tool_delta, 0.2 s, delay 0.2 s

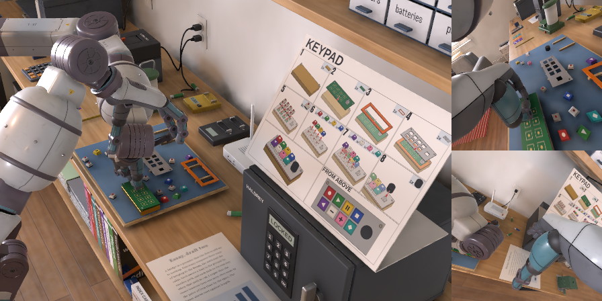R -163 678 1009, 0 100 0, 92 0 40, 119, tips 21 -14 152, 30 130 154, 6 130 155. L -247 969 1228, 6 100 5, 62 0 -79, 0, tips 24 -41 134, 27 -67 137, 8 -56 79. Camera 1018, 1 57 82, 100 -1 0

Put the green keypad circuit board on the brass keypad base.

R500500500 L500499502t501490496i502510494m500501501
